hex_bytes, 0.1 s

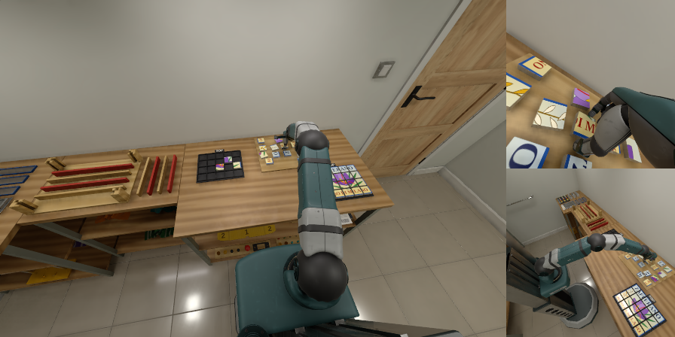R 201 766 814, -2 100 0, 11 0 99, 32, tips 15 14 124, 15 79 125, 6 44 74. Base. Head -8 51. Camera 796, 0 78 63, 100 0 0

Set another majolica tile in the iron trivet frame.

800800800800800800CD7802867800802796800800800800800800800800800
